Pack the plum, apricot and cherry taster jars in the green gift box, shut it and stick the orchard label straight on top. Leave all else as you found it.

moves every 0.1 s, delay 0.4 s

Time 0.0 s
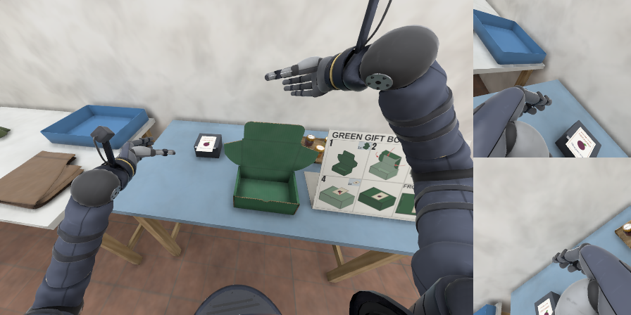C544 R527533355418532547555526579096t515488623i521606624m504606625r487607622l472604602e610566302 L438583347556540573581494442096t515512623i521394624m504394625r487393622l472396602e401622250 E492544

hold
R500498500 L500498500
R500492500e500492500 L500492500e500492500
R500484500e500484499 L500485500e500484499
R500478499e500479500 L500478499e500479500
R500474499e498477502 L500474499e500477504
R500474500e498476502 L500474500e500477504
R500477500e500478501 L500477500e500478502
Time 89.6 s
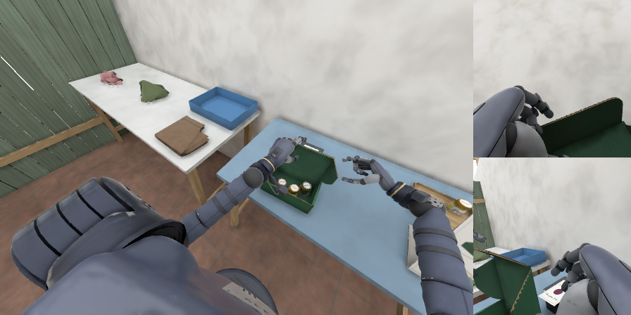C548 R604620341423547542518453586038t515510624i515583626m506544574r490541566l479539560e601610232 L560606355578540548476590463037t515489625i515417625m506457572r490459563l478461556e452634283 E535548

R500500500 L492491496497500502500
L488487495494500504500
L488482497492500506500
L491480501489500507500
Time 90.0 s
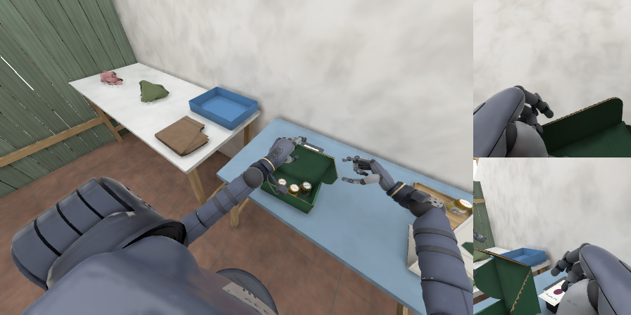C548 R604620341423547542518453586038t515510624i515583626m506544575r490541566l479539560e601610232 L560606355578541547476590463038t515490625i515417625m506457574r490459565l478461559e452634284 E535548

L495479506487500508500
L499478510485501510500e501478550
L500478514485502510500e504473552
L499480517484503508500e505471547
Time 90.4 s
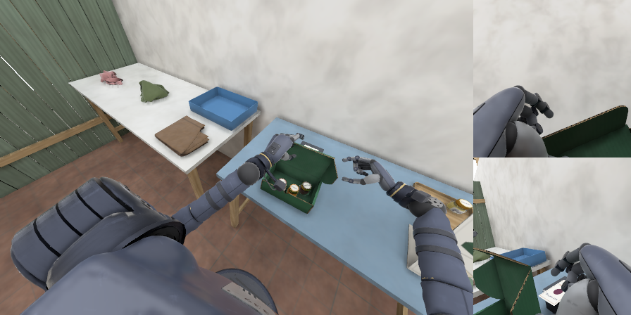C548 R604620341423547542518453586038t515510624i515583626m506544575r490541566l479539560e601610232 L555601354576549544471585456038t515490625i515417625m506457574r490460566l479461559e446632290 E535548

L497485520485506506500
L495490523486509503500
L493497527488511500500
L492506530490513497500
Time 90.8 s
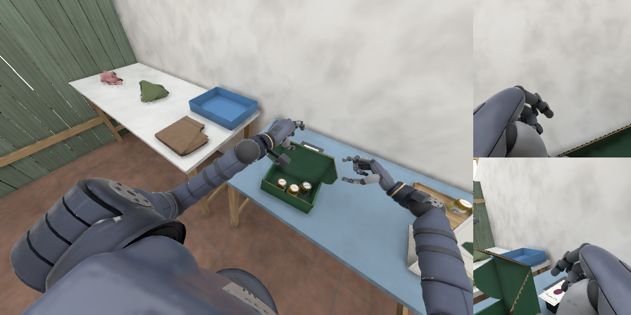C548 R604620341423547542518453586038t515510624i515583626m506544574r490541566l479539560e601610232 L554592357568566531460569440038t515490625i515417625m506456574r490460566l479461559e446623310 E535548

L490514532490515494500
L489520533490514493500e487485509
R500500501 L487525532490513493500e499495504
L487530529489513493500
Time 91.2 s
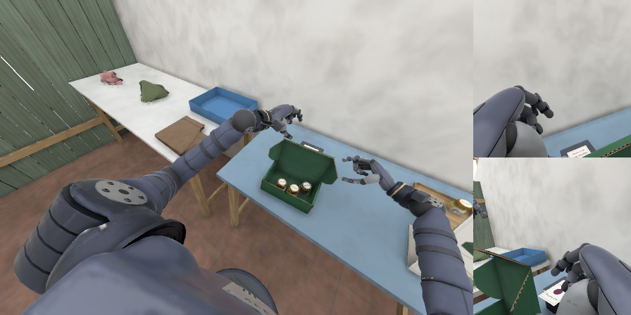C548 R604620341423547542518453586038t515510624i515583626m506544575r490541566l479539560e601610232 L552588365566574511450554433038t515490625i515417625m506457574r490460566l479461559e443610325 E535548

R500500500501499500500 L488533523489513493500
L488535515489513493500
R501500500500500500500 L488535508491513493500
L489534502493513493500
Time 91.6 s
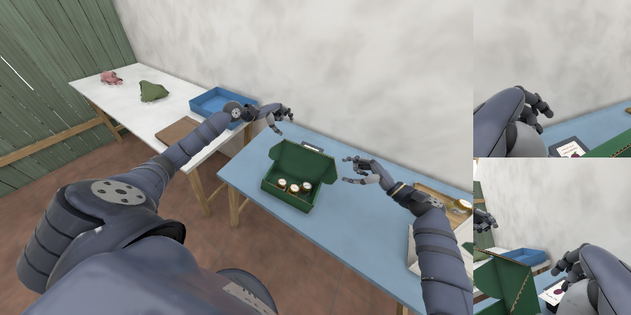C548 R604620341423547542518453586038t515510624i515583626m506544574r490541566l479539560e601610232 L548595377571569485440549437038t515490625i515417625m506456574r490460566l479461559e438604329 E535548

L491529498495511494500
L494520497497507496500
R497500501 L498511496498504498500
R492499503 L505504494
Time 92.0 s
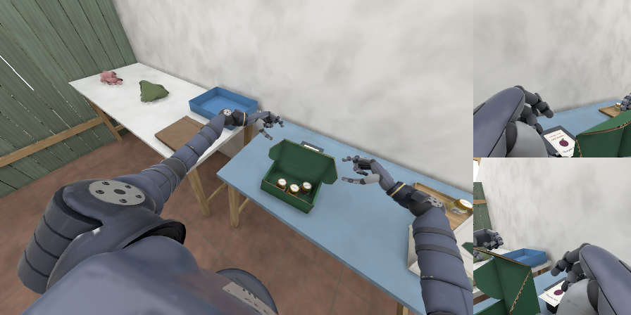C548 R604620342422547542517452586038t515510624i515583626m506544575r490541566l479539560e601609233 L542611386572555458432545443038t515490625i515417625m506457574r490460566l479461559e447607328 E535548

R486499507 L512500490500501500500
R480499511 L518500486
R477500512 L520501484
R477501511 L519501483501500500500
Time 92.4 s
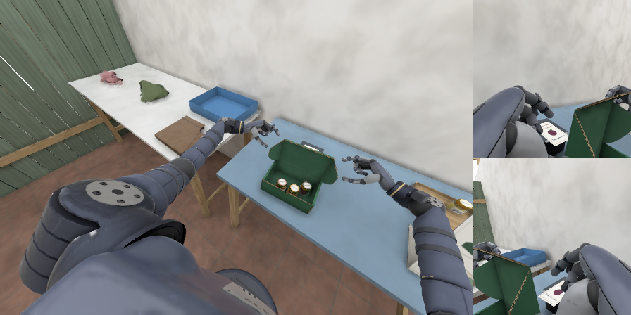C548 R604620342423547542518452586038t515510624i515583626m506544574r490541566l479539560e601609233 L539620384570547447429547448038t515490625i515417625m506456574r490460566l479461559e454607329 E535548

R479501504502500499500 L512500483502499498500t501500499
R482502494505500497500 L502502482504499497500
R486504487508501495500 L494504481507500495500t501499499
R487506484509501494500t501501501 L490505482509500494500
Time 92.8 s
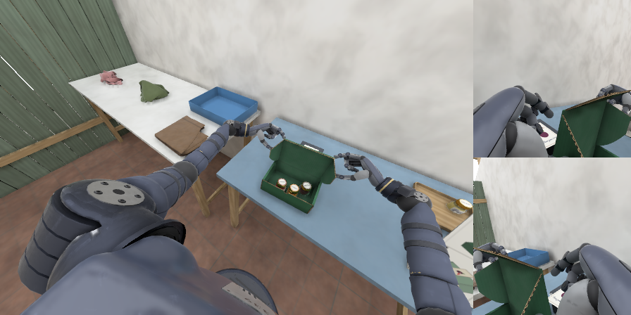C548 R598620345422547542517452586038t515510624i515583626m506544574r490541566l479539560e598611234 L545620380569547446428547449038t515490625i515417625m506456574r490460566l479461559e456610327 E535548

R488508483510500494500t502501501 L490508482510499493500e486514482
R489509483511500494500 L490510483510499492500
R489512484512500494500 L490512484511500492500t501500501
R489513485512500493500t501502500i501496500m500500499 L490513484511500492500
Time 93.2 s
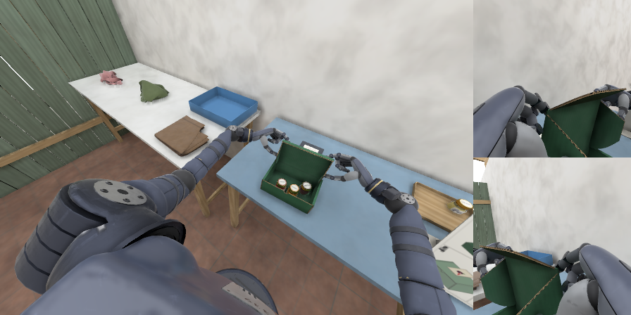C548 R589621345425548545515446583039t514510624i515583626m506544575r490541566l479539560e594616231 L548621371572548449430553452038t515490624i515417625m506457574r490460566l479461559e453615321 E535548

R490515486512500493500t501508499i501490499m500500497r500500498l500500498 L491515485511500492500i499502501
R491516487512500493500t501515498i502483498r500500497e485509491 L492516486511500492500i499503501
R492515489510500494500t501512499i501486499m500500497l501500497 L493514489510500493500
R494512492508500495500t501509499i501488499m500500497r500500497 L495511492508500495500t501496500i501504500
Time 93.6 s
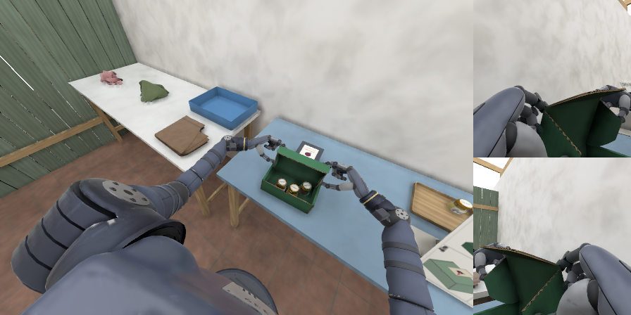C548 R584625338430547553510432573038t515511625i514584625m506544575r490541566l479539560e588623223 L544625364578547458438568461039t515490624i515415625m506457574r490460566l479461559e448621313 E535548

R497508495505500497500t500504500m500500497r500500497l501501497 L498507495504500497500t501489499i502509499m500500498r500500497l500500498
R499505498t500501500i500495500m500500497 Lt501500500i500498500m500500501r500501500l500500501
Rt501499500i500497500m500500497r499500497l500500498 Lm500500501r500500501l500500501
Rt501498500i500498500r499501498l499501499 L500500500500501500500t500505500i499494500
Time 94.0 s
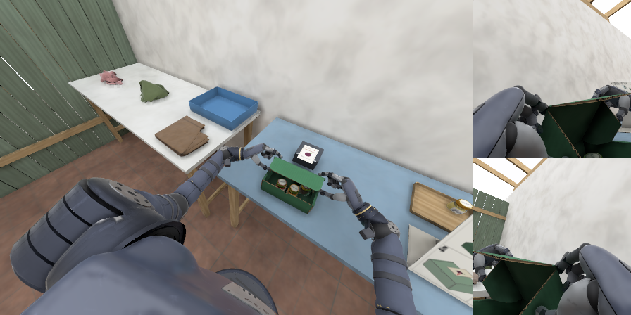C548 R581631333435544562502420560024t515521624i516576625m506544571r491540564l479539557e581627219 L540632359583544465447580473038t515490625i514418626m506457574r490460566l479461559e448626305 E535548

Ri500499500m500500501r500501500 Lt500503500
Rt500498500i499500500m500500502r500500502l500500502 Lt500502500
Rm500500503r500500503
R500500500499500500500t500499500i500499500m500500501r500500501l500500501 L499500501t500505500i500496500
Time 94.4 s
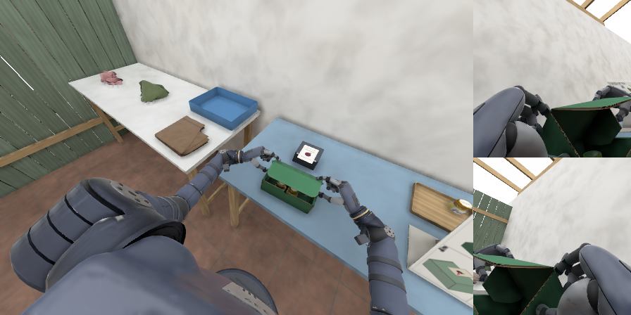C548 R580633331436543564500417556023t515521624i515574625m506544567r490540560l479540554e579628219 L540633358584543467449582476035t515488624i515418626m506457574r490460566l479461559e449627303 E535548

R500500501498500501500t500501500i501499500m500500498r500500498l500500499 L496499504500499499500t500506500
R500500501497500501500t500499500i501501500r500500498 L490498509499499499500t501505500
R500501501496500501500t500498500i500502500l500500499 L484498514498498499500
R500501501495500501500t500496500i500503500 L484493514497497499500t501500500
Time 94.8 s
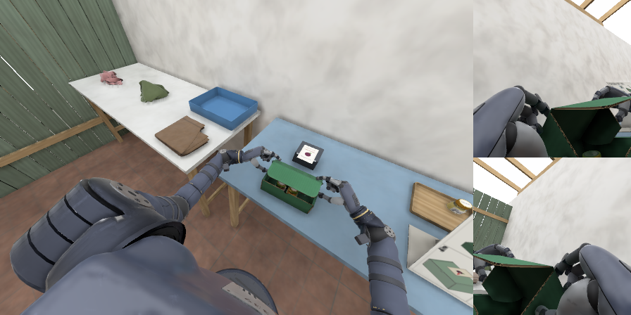C548 R580633332436543564500417556025t515520624i515575625m506544568r490541561l478540555e579628219 L540633358584543467449582477039t515491624i515416626m506456574r490460566l479461560e449626304 E535548

R500500501494500502500t500491500i500507500m500500502r500500501l500500501 L489486510494496501500t500498500
R501500500492500502500t500486501i500511500m500500504r500500502l500500502 L496479504491495505500t499497500
R501501500491500502500t501486500i500510499m500500505r500501503 L503472499489493508500e476497498
R501501500491500502500t501490500i500507500m500500505r500501503l500500502 L507469496488493509500e473493501
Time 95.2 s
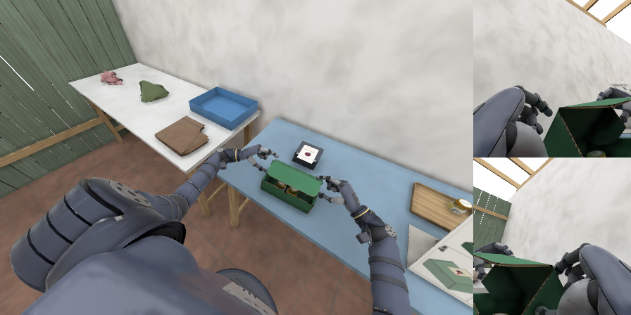C548 R580634332436545562501420560027t515519624i515577625m506544567r490541560l478540554e580628218 L535633362585541467450583474047t515496624i515413626m506456574r490460566l479461560e447626305 E535548

R501500501491500503500i500503500r500500502 L509467495487494509500
R502500502490500503500t500501500i500498500m500500502r500499503l501499503 L510468494487494509500
R502500502490500502500t500514500i501485500m500500499r500499501l501499501 L512468494487494510500
R502501501491500502500t501530498i502470498m500500497r500500498l501500499 L513470492487494510500
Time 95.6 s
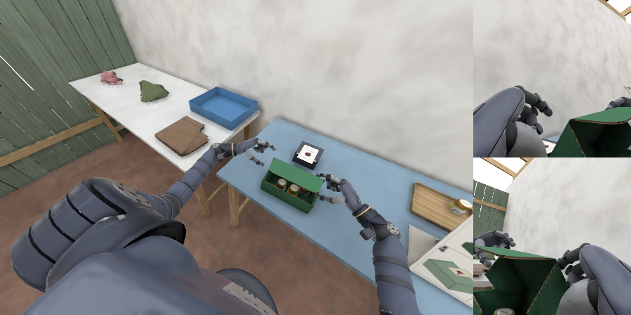C548 R581634332434550556503427569046t515505624i515589625m506544571r490541562l478540556e583627217 L533624364585543469447575461045t515494624i515413626m506456574r490460566l479461560e440625304 E535548

R502501501491501502500t502540494i503459494l501500497 L513473490487493510500
R502501501490501503500t502523496i502476496m500500497r500500497 L512477488487492511500
R501501500490500503500t501514497i501484496m500500497r500500497l501500498 L512480486488491510500
R501500501491500502500t501502500i500494499m500500497l500500498 L512483484489490509500
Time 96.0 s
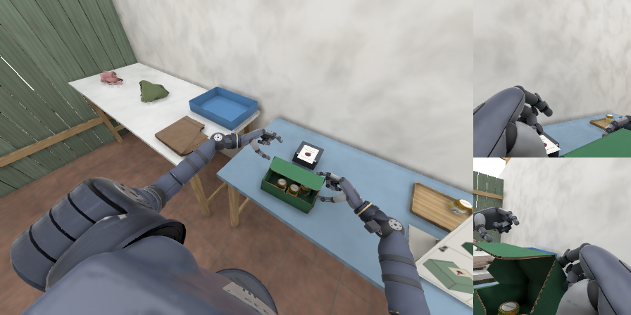C548 R581634332432555548506438578049t515504624i515591625m506544574r490541565l479539559e588624217 L538610361581549467442558443044t515494624i515413626m506456574r490460566l479461560e430618310 E535548

R502501501490500502500t501496502i499500501m500500497r500500497l500500498 L511487482490489509500
R503501502490500502500i499501501m500500497l500501498 L510491482491487509500
R502501502490500503500t501500501i499499501r499501498 L510495482492485508500
R501501503491500503500t501500500i499499500 L509497481493484507500
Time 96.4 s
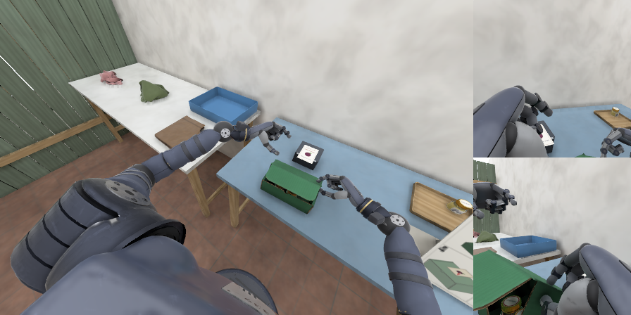C548 R582635332430558541509450586005t515533621i517564623m506544569r490541561l479539556e593622217 L543600356576556467442536427044t515494624i515413626m506456574r490460566l479461560e423604321 E535548

R501501503491500502500t501500500m500500501r500501501l500500501 L508500479493484506500
R501501503490500502500t501500500i499500500m500500502r500500502l500500502e511490506 L508504477494484505500
R501501503490500502500t501500500i500501500m500500503r500500503 L508508476495483504500
R501501503490500502500t501500500m500500503l501499502 L508511475496483503500
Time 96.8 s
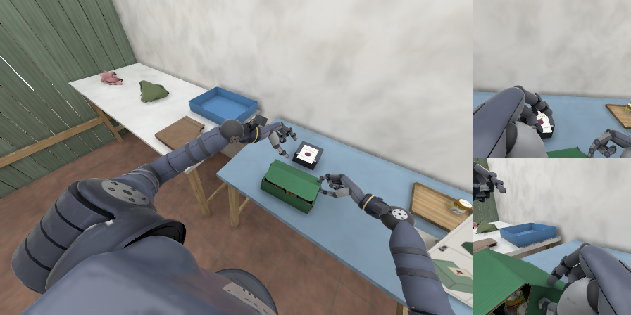C548 R583635333427561532510464593009t515530623i516565625m506544566r490541559l479540553e597618219 L548596348574561473453519414044t515494624i515413626m506456574r490460566l479461560e430608322 E535548

R501501503491500503500m500500503r500500502l501499502 L507515474496483501500e527520477
R502500503491501503500m500500503r500499502 L506521473497483499500e521522470
R501501503491500502500t500501500l500500502 L505527472498483497500e515524461
R501501503493500501500m500500502r500500502 L505530471498484495500e508523456
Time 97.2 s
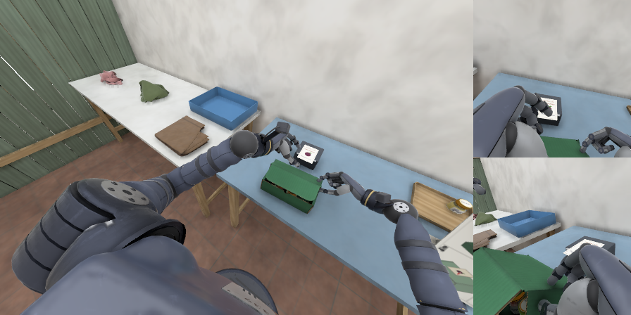C548 R583635334425562524511476596012t515528624i515565625m506544567r490541560l478540554e601614222 L551597340575565484472509404044t515494624i515413626m506456574r490460566l479461560e443617317 E535548

R501501502494500501500 L504531472499485494500e501519454
R500501502496500501500r500500501 L503527477499488494500e497514461
R500501502497500501500t501501500i499499500 L502520484500492495500
R500501501497500500500m500500501 L501514492500496497500
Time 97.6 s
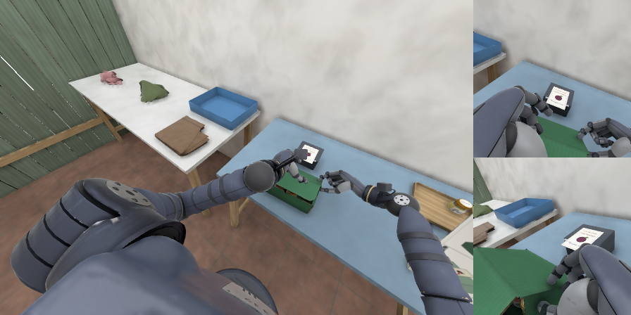C548 R584635334423562515512491599014t514526624i516567625m506543571r490540563l479539557e603611226 L554606328577563503501503400044t515494624i515413626m506456574r490460566l479461560e453627304 E535548

L501511498
R499501501l500500501 L501511502
L501515503
L502517504
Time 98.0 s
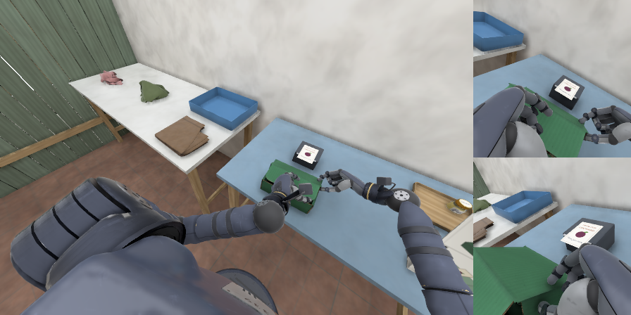C548 R585635335422561511512498599014t514526624i516567625m506543572r490541564l479540558e604609228 L555617318581556516520500402044t515494624i515413626m506456574r490460566l479461560e452633288 E535548

L503516506
L505514508e498499505
L506513510e501499507
R499501500 L507512511e502499505
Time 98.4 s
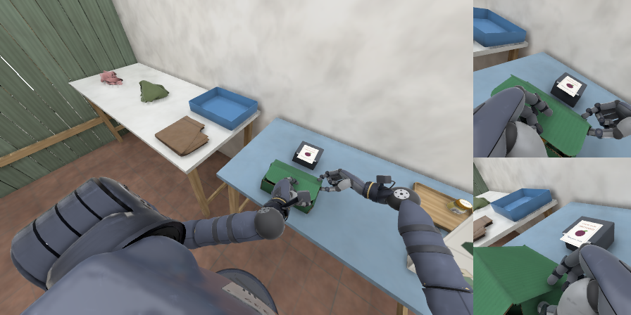C548 R585635335422562510512500599014t514526624i515567625m506543573r490540564l478540558e604608229 L556623318581556517521500402044t515494624i515413626m506456574r490460566l479461560e450633286 E535548

R499502499 L507512511e502499504
R498504498 L505513508i501497500e500499502
R497506496i500499500 L502514503e498500499
R496507496 L501515500i501495500e496500498
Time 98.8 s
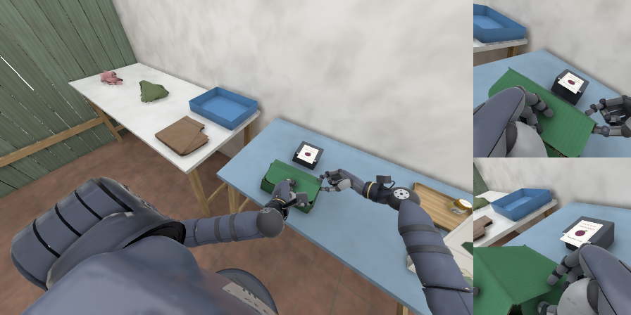C548 R585635335422562510512500599014t514526624i515567625m506543573r490540564l478540559e604608229 L558629321581556517521500402043t515494624i515414626m506456574r490460566l479461560e449633287 E535548

R496507496 L501515499
R496507496t501481500i500518500 L500514499i501494499
R496508496 L500513498i500493499
R497508496 L499512498i500493499
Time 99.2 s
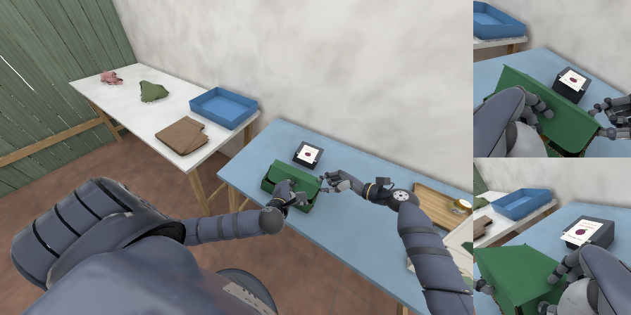C548 R584636334422562510512499599015t514526624i515568625m506543573r490540564l478540559e604609228 L559634324581556518521500402042t515494624i515416626m506456574r490460566l479461560e449633287 E535548

R499508497t500501500i500496500m500500502r500500502l501499501 L498509496i500495500
R499507498t500497500i500501500 L497507496
R498507498i499501500 L498505496
R499505498 L499502498
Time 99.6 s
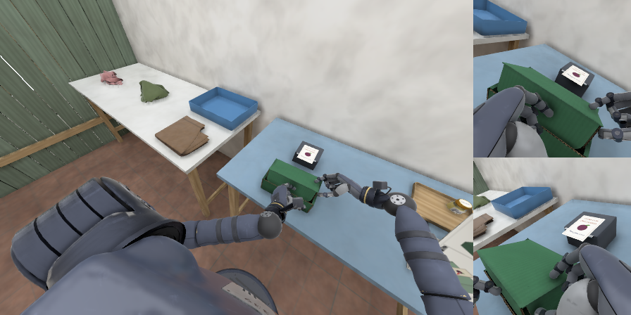C548 R583639332422562510512499599035t515513625i515582626m506543573r490540564l478540559e603611226 L559640323581556518521500402044t515494624i516413625m506456574r490460566l479461560e447633285 E535548

L499500499i499502500
Ri498501500 Li499504500
hold
hold
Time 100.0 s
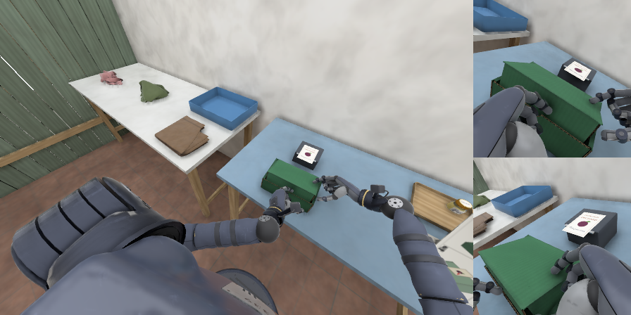C548 R582641331422562510512499599042t515508624i516586626m506543575r490540566l479539560e603612224 L558643321581556517521500402046t515494624i515409625m506456574r490460566l479461560e445633283 E535548

R497503497497502499500t500498500i498502499 L497499498
R494503494494504497500i497503499 L493498496
R490502492492506495500 L488495494e490498500
R488502490491507495500 L485489494499500502500
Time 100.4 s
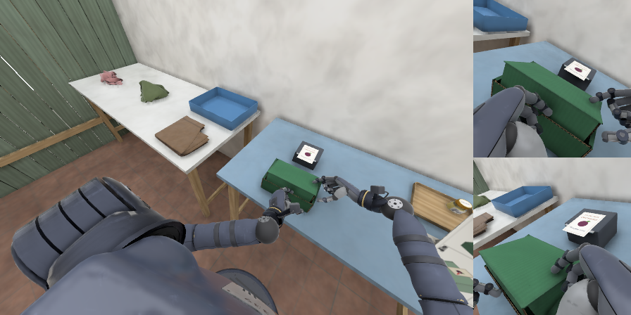C548 R582641331422562510512499599044t515506624i516587626m506543575r490540566l479539560e603612224 L557643321581556517521500402044t515494624i515412625m506456574r490460566l479461560e445633283 E535548

R488504489492507495500i499496501 L488479501497500506500
R490505489493505496500i499494501 L493469510495500510500
R491505489494504496500i500493501 L498461520494502513500e528496529
R492505490495504496500i500494501 L500459527492505514500e534491540
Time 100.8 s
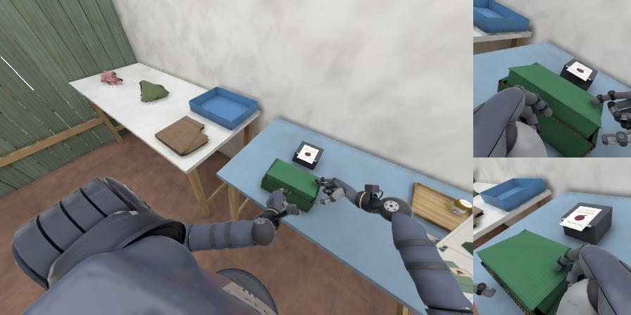C548 R579641329426566511519505598049t515505624i514595624m506543575r490540566l479539560e604611221 L553641319581556517521500402044t515494624i515412625m506456574r490460566l479461560e442633283 E535548

R492505492495504497500i500495500 L498463532491509512500e527486543
R493505494496503498500i500496500 L494470534491512509500e514483542
R496505497 L489481537492514506500
R498504499i500499500 L486490538493516502500
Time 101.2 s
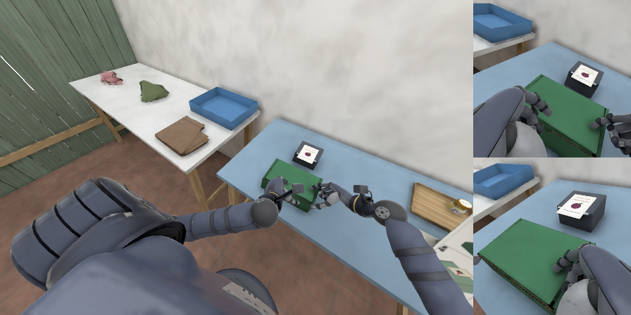C548 R576643325431571511527512596048t515504624i514591625m506543575r490540566l479539560e606611216 L550630323573567513520496402044t515494624i515412625m506456574r490460566l479461560e447632290 E535548

R499503500499500500500 L484500539494517498500
R499502499i500501500 L482508540495517496500
R499498500 L480518539497516494500
R499493500i499501500 L479525537499515493500
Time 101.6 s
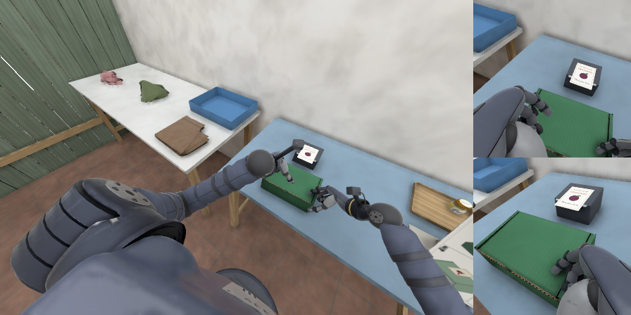C548 R573645322434574510532515594046t515504624i515587625m506543575r490540566l479539560e606612214 L547617339562577489502484401044t515494624i515412625m506456574r490460566l479461560e453625307 E535548

R500487499502501500500 L480532534501514492500
R502484497505503500500i500501500e505496490 L482537531502513491500
R503491494509505500500 L486544525504511491500
R505499492512507499500 L491548521506510491500
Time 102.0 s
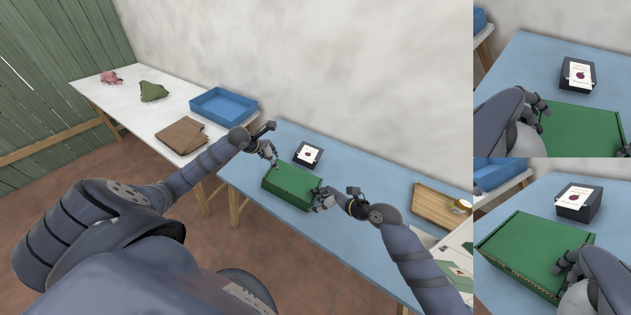C548 R573645322434574510532516593046t515504624i515588625m506543575r490540566l479539560e606611214 L540620353561573470479479405044t515494624i515412625m506456574r490460566l479461560e440619314 E535548

R504505490514509499500 L498550515506510492500
R504505490514511499500 L502548510506509494500
R503505491512513498500 L504537505505506496500
R503503491509515497500 L503524502504504498500
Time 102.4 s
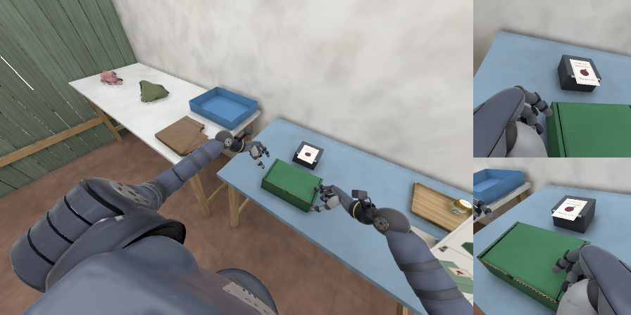C548 R574640320435573521537506593047t515504624i515589625m506543575r490540566l479539560e608611209 L532638367563566459455488411044t515494624i515412625m506456574r490460566l479461560e431617312 E535548

R502500492506516497500 L501511500
R503498493503517497500
R504496493499517497500
R506494494496517497500
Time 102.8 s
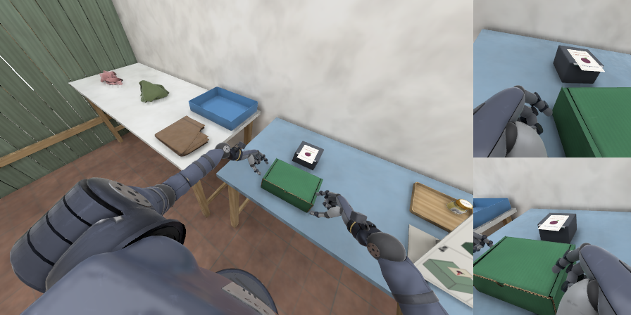C548 R576642317443569545553488584047t515504624i515589625m506543575r490540566l479539560e601617196 L533655371564563456445498417044t515494624i515412625m506456574r490460566l479461560e437620311 E535548

R510491494494517498500
R513488493492516499500
R518485491489514500500
R525482490487511502500
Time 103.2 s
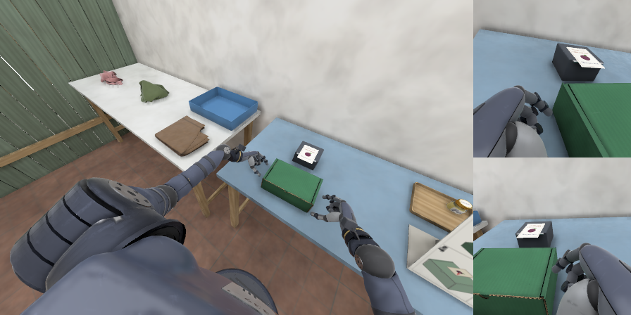C548 R579641314460570559571483568047t515504624i515589625m506543575r490540566l479539560e584627190 L533657371563564457444500417044t515494624i515412625m506456574r490460566l479461560e439621311 E535548

R533481487487507504500
R540482484487503505500
R544485482490499506500 L501500500
R545489480493496506500
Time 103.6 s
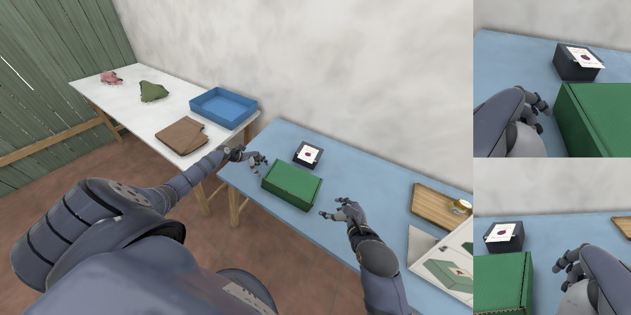C548 R586635311473578557585491552047t515504624i515589625m506543575r490540566l479539560e574632194 L533657371563564457444500417044t515494624i515412625m506456574r490460566l479461560e439621311 E535548

R546494478497495505500
R546499477500495504500
R545504476503495502500
R543509475506496500500
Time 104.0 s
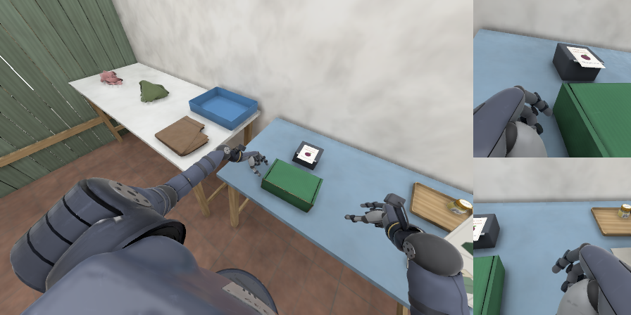C548 R603629303468584545586506550047t515504624i515589625m506543575r490540566l479539560e586627199 L533657371563564457444500417044t515494624i515412625m506456574r490460566l479461560e439621310 E535548

R541512475508497499500
R538513476509498498500
R528511482507499498500
R517508489505500499500
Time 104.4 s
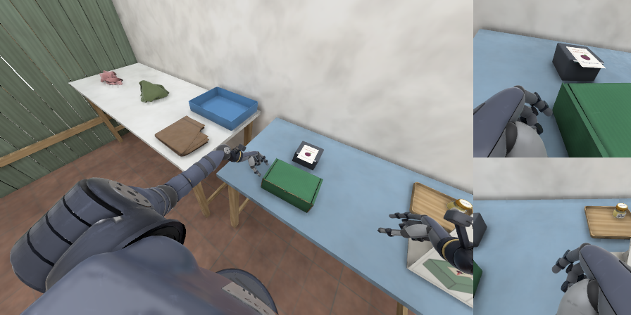C548 R623629293461582543582509557047t515504624i515589625m506543575r490540566l479539560e596620190 L533657371563564457444500417044t515494624i515412625m506456574r490460566l479461560e439621311 E535548

R508504495
hold
hold
hold
